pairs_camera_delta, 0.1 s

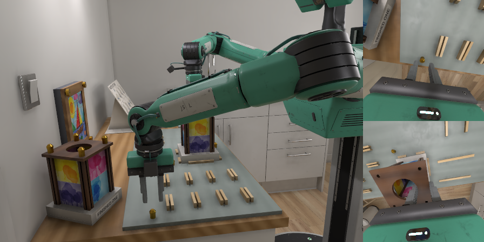R 53 -74 1096, 4 97 24, -12 -24 96, 31. L -73 194 679, 3 97 25, 99 -6 11, 29. Base. Camera 1225, -3 -97 -25

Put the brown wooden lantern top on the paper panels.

R: position x=-1 y=+8 z=+2 rotation rx=+0.0 ry=+0.0 rz=-0.1 grip=-31 | L: position x=+0 y=+1 z=+0 | base forward=+0 left=+0 turn_left=+0.0
